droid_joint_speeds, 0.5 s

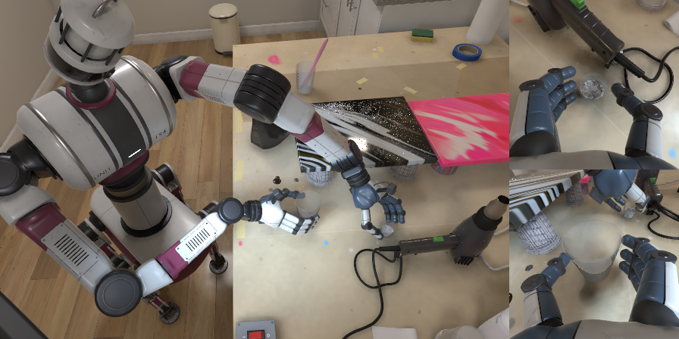R joints 72 2 92 91 -4 37 -28, 564 278 44, 53 79 -31, 83 -56 0, 77, tips 0 -47 145, 23 48 147, 0 48 147, -23 48 147. L joints 130 -5 -32 90 -48 41 147, 769 379 38, 73 -6 -68, -8 -100 0, 53, tips 0 36 145, 23 -35 146, 0 -35 146, -23 -35 146. Torso joints 115. Camera 855 -186 861, -47 45 -76, 74 67 -6

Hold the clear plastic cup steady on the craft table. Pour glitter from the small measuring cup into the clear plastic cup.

[0.00, -0.02, 0.00, -0.05, 0.00, -0.02, 0.00, 0.44, 0.000, -0.003, 0.001, 0.000, -0.003, 0.000, 0.000, -0.003, 0.000, 0.000, -0.003, 0.000, -0.02, 0.01, 0.01, -0.03, 0.01, -0.01, 0.00, 0.65, 0.000, -0.016, 0.000, 0.000, 0.016, 0.000, 0.000, 0.016, 0.000, 0.000, 0.016, 0.000, 0.000]
